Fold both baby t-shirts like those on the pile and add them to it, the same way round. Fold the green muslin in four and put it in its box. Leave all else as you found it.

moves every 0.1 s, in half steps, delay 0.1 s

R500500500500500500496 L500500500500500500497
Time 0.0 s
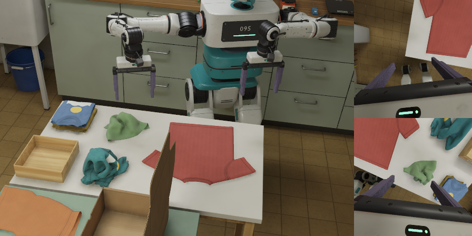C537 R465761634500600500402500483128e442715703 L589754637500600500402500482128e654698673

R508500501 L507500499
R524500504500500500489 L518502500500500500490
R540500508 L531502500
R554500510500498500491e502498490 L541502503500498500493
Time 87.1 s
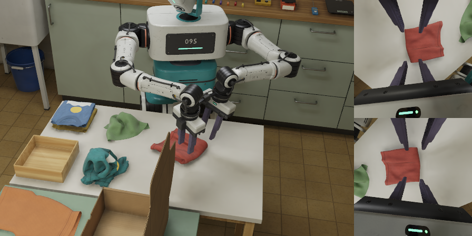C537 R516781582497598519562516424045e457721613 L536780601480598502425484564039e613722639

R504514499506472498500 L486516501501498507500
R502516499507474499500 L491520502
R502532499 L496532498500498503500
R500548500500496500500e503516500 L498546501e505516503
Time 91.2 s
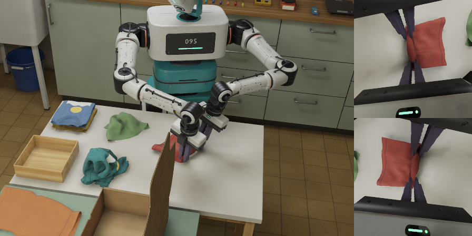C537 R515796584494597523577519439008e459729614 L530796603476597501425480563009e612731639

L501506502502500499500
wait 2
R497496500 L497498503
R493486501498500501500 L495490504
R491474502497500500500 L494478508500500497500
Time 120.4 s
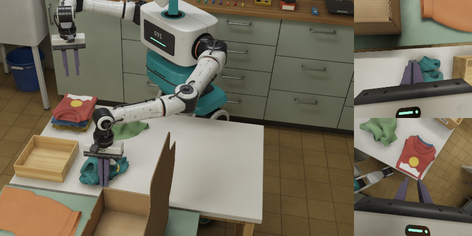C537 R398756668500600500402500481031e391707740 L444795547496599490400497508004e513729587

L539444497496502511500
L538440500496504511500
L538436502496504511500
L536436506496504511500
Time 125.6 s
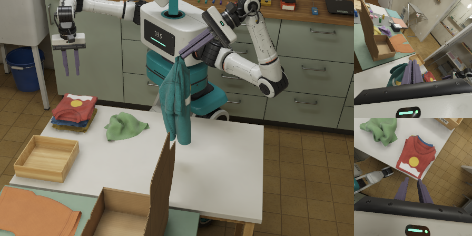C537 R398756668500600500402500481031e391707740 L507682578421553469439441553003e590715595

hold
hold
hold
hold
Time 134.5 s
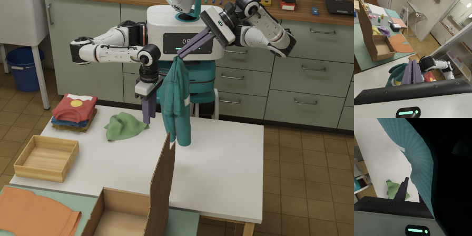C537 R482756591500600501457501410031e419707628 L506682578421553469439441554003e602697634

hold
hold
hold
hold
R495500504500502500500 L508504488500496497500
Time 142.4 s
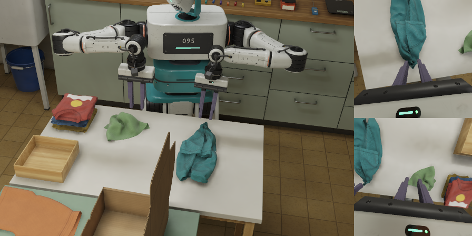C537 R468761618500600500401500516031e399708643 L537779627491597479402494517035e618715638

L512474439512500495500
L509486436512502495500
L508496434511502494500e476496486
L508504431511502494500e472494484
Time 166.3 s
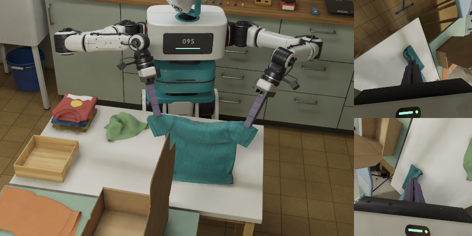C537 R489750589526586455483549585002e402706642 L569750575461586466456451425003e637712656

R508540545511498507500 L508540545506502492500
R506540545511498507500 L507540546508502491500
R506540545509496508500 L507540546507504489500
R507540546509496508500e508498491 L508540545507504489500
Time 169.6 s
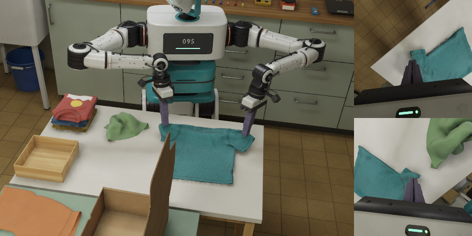C537 R496787625509599486467516593002e415714629 L576787611487599489438483423003e644720665

R501522517505500503500 L504522517505502496500
R501520517507498502500 L504520517506502495500
R501520520507496502500 L502518519506502495500
R502518522508494504500 L504518520506504492500
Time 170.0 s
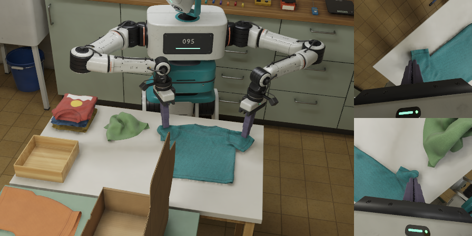C537 R497792629507599491465511593002e417716628 L577792615490599493437488424003e644721665

R503514523509494505500 L503516523506506492500
R503510523508496504500 L503512523506504495500
R503508523507498502500 L503508523506502495500
R502504519507500502500 L504504520506500495500
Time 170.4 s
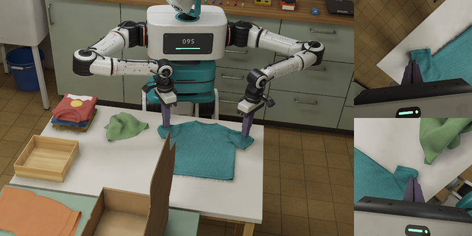C537 R497795634505600497462505592002e420718626 L578795620495600498434495425003e643722664

R503502513 L501500514
R504500507503500500500 L501500507
L501500502502500499500
L500500500
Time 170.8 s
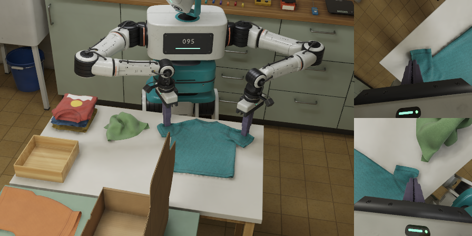C537 R498795636504600500462502592002e422719625 L578795623497600500434498425003e643722664

hold
L500500500500500500504
L501500502
L501500502500500500507
L503500503
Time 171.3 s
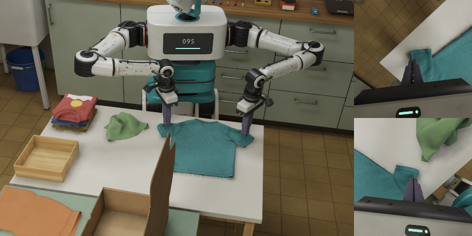C537 R498795636504600500462502592002e422719625 L578795623497600500434498425004e643722663

L505500503500500500506
L505500503
L504500505500500500504
L504498505
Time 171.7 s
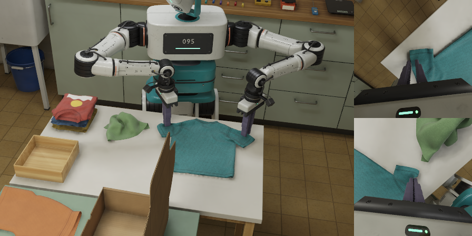C537 R498795636504600500462502592002e422719625 L579795623497600500434498425015e643722665

L503496503
L501496502
L500496503
hold
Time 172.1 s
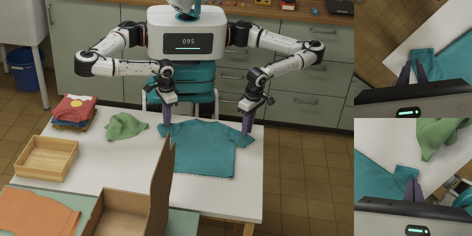C537 R498795636504600500462502592002e422719625 L580795624497600500434498425019e644722665

L501498502500500500503
hold
L500500500
hold
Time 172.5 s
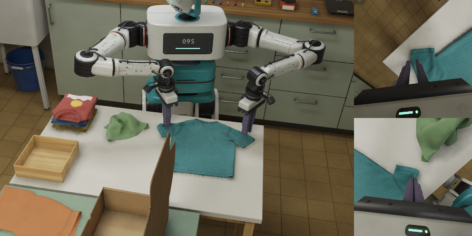C537 R498795636504600500462502592002e422719625 L580794624497600500434498425019e644721666

hold
hold
L499482498
L499464498500502500504
L496454495498504501500
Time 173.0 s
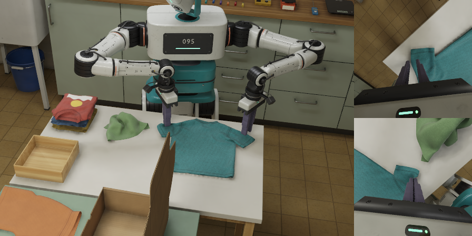C537 R498795636504600500462502592002e422719625 L580793624497600501434498425022e644721666

L491454492498508501500
L479458478498518501500e485480476
L464466465496526501500e475480461
L449472451496530501500e461482444
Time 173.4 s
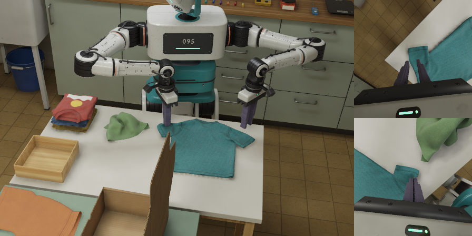C537 R498795636504600500462502592002e422719625 L577783622496600499428497430026e643717663

L439476441496530501500e452486436
L433480434493530501500e447490435
L429486432493530501500e440492436
L427492436494530502500e435494440
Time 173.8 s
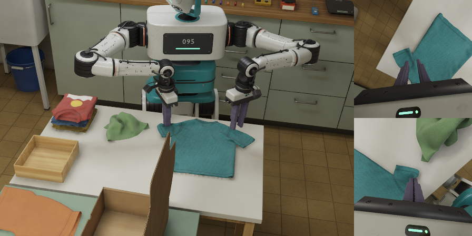C537 R498795636504600500462502592002e422719625 L564778610495600497414494449026e632714650

L429496442494528502500e437494448
L430498446494524499500
L430500449496522498500
L425506450496520498500
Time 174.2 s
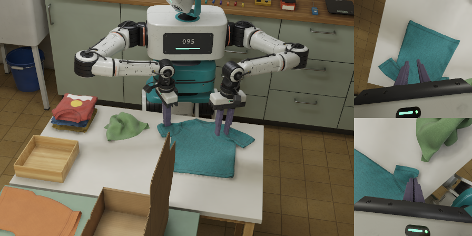C537 R498795636504600500462502592002e422719625 L549776597494600495406493468026e617713638

L423508447495520497500
L420510447495520497500
L418512451496520498500
L419516452496520498500
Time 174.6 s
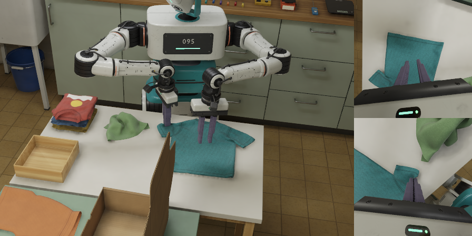C537 R498795636504600500462502592002e422719625 L531778586496600494402495483026e598714629

L422518455495518497500e404504483
L427520459495518497500e407502491
R498500501 L434520464495520497500
L443524472495520497500
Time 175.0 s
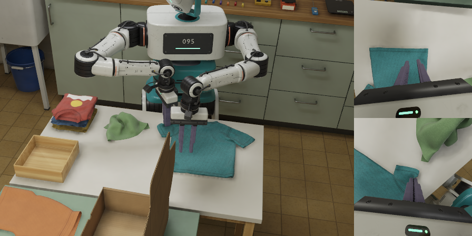C537 R498795636504600500462502592002e422719625 L514782577497600492400497498026e577715626

L451528478496520498500
L463536484497514497500
L474540490499508498500
L482542497
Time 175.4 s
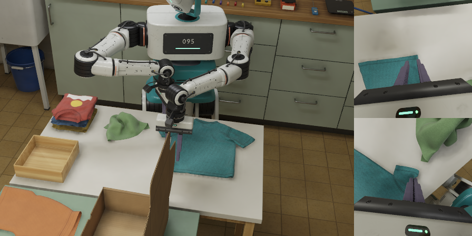C537 R498795636504600500462502592002e421719625 L503788572499600491401500512026e561719627

L492540499
L499524498497500500500
L499508498
L500500500
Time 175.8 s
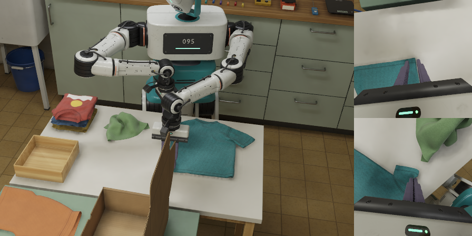C537 R498795636504600500462502592002e421719625 L501796571499600490401500514026e558724628

hold
hold
L500506500
L500510500
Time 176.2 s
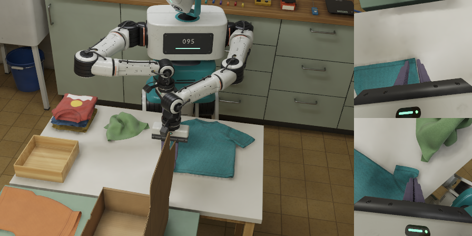C537 R498795636504600500462502592002e421719625 L501796571499599490401500514026e558724628

L502510499
L500506497
hold
hold
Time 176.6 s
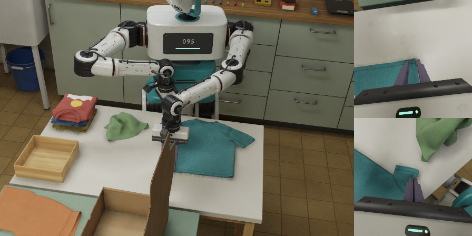C537 R498795636504600500462502592002e421719625 L501798571499599490401500514026e558725628

L500502500
L500504500500500500495
L500504500
hold
L500504500
hold
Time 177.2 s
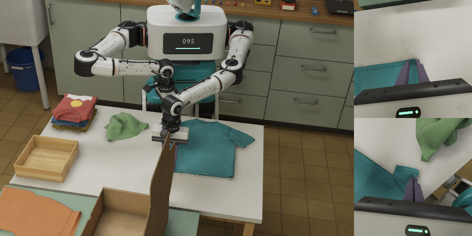C537 R498795636504600500462502592002e421719625 L501798571499599490401500514022e558725628

L498506501
L498506501501500502494
L500504500
L502506499500500500496
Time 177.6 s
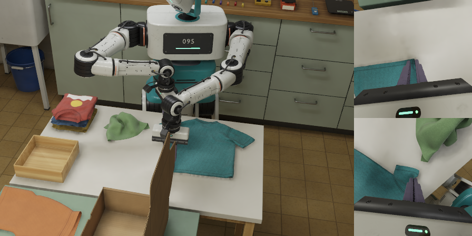C537 R498795636504600500462502592002e421719625 L501798571499599490401500514016e558725628

L503506500
L504504499500500500497
L506504501
L506506501501500502497
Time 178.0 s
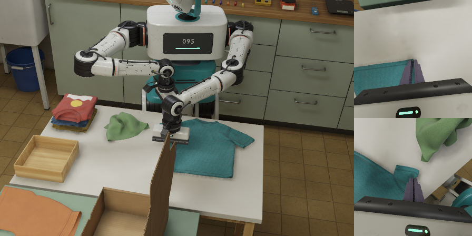C537 R498795636504600500462502592002e421719625 L502798571499599490401500514008e558725628

L506506498
L506506498500500500500
L507506499
L509506498
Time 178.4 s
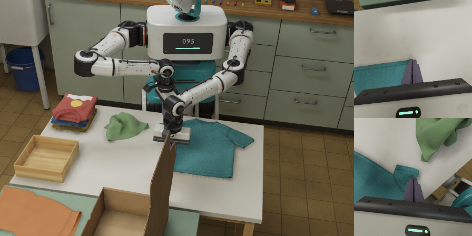C537 R498795636504600500462502592002e421719625 L502798571498599490401500514003e559725627

L507506499
L507506499
hold
hold
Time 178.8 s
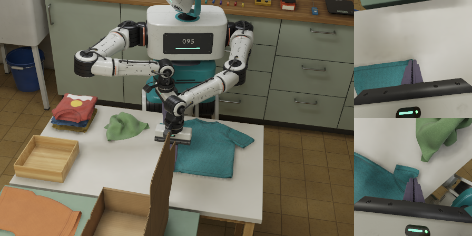C537 R498795636504600500462502592002e421719625 L503798571498599490401500514003e561725627

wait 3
R502496499500494503500 L504504499501500502500
R503494497500488503500 L504502499501500504500
R506490498500482503500 L504500499501500507500
R506486501500476503500 L504496499502502509500
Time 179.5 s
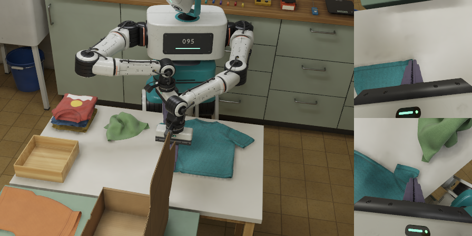C537 R498795636503600500458501591002e423718625 L504798571497599490401498514003e562725627

R508484501501472504500 L504494499502502512500
R510482500501470504500 L503492500502500512500
R512482498501470504500e521478493 L506492501502500512500
R512482498498470504500e525482492 L504492499502502512500
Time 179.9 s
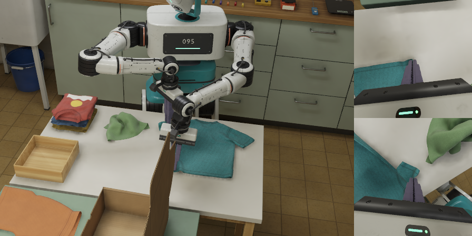C537 R500791636500600500440500580002e426716623 L505797571489599492402490515003e568726626

R514480499500470503500e521488493 L504494499502502512500
R516480497501470502500e519488495 L506494498502500512500
R516480497501470502500 L506496501502500512500
R520478496501470502500 L506492498502500512500
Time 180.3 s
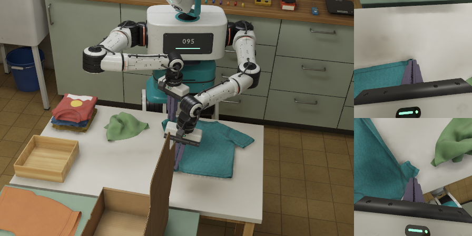C537 R503787636498600500424498565002e431712622 L506795571480598493403482515003e574727626

R522480498501470502500 L507494499502502512500
R523482497501470502500 L507496499503502513500
R523484497501470502500 L507498499503500513500
R523486497500470500500 L507498499502500512500
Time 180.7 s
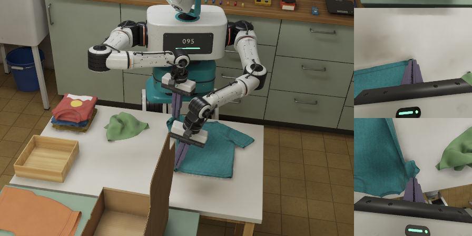C537 R508782635496600500411497545002e436710621 L507794570472596495405473516003e580728626

R526490497500470500500 L506496498502500512500
R529490497501470502500 L507498499502500512500
R529492497501470502500 L507498499502502512500
R529494497503470500500 L509498498502502512500
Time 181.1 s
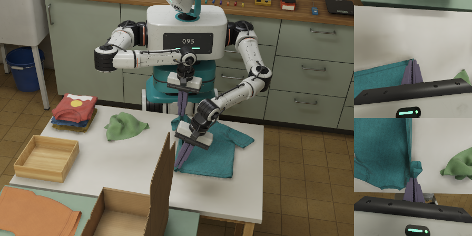C537 R513780634496600500403496524002e443710619 L509793570463593496408464515003e585731627

R530496496503470500500 L509498498502500512500
R530498496501470502500 L510500500503500513500
R530500496500470500500 L510500500503500513500
R529502494500470500500 L509500498502500512500
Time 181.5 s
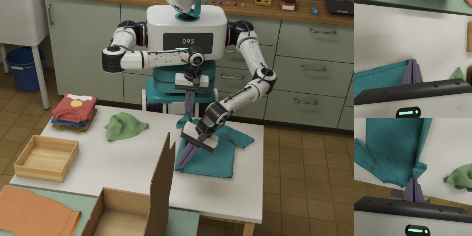C537 R520779633495600501400495501002e450710618 L511793570455589498412456515003e590734628

R527504496503470500500 L507502499502502512500
R529508497503470500500 L509504498502502512500
R529510497501470502500 L509504498502500512500
R529512497501470502500 L507502499502500512500
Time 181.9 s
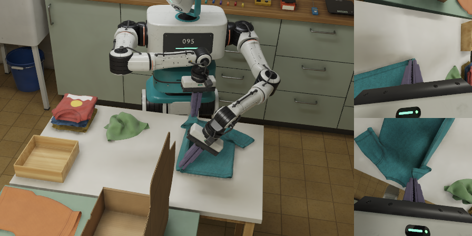C537 R526780632494600501403494478002e456712618 L513793569447585500416448515003e594737629

R526512497502470499500 L507502499502500512500
R525514495502472499500 L506504498503500510500
R523518497501472502500 L504504499503500510500
R522522498501472502500e525506502 L503502500502502512500
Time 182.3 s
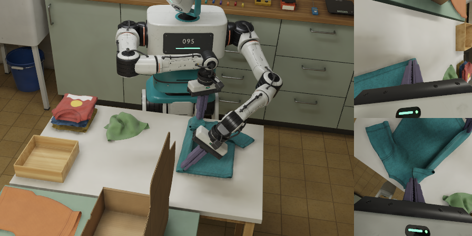C537 R532782631494600501410494456002e462714618 L514794569440580502421441514003e596740631

R522526498503474500500 L504502499502500512500
R520528496502474499500 L504502499502500512500
R519530498502474499500 L503502500500500510500
R516528497501478502500 L501504502502500509500
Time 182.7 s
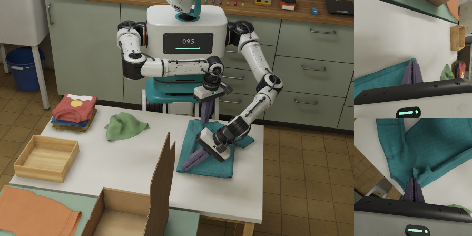C537 R537788630492600501421495439002e468717618 L515794569433575503426434513003e598743632

R512524498501482502500 L500502500501500507500
R507520499500486500500 L500502500501502504500
hold
R502502499 L497500500501500502500
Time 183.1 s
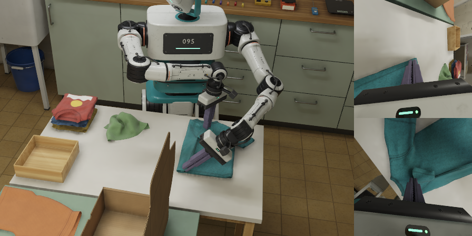C537 R539793630492600501431495428002e471720619 L515795569430571504430430513003e598745633

hold
L500500500
hold
R500500500 L506500501
R500502500 L510500500
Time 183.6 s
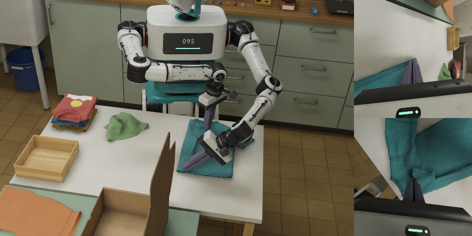C537 R539794630492600500431495428002e471720619 L515795569429571505430429513003e598745633

L512500498
R500504500 L512498498
L510498500499500498500
R501502502501498502507 L510498500497500497506
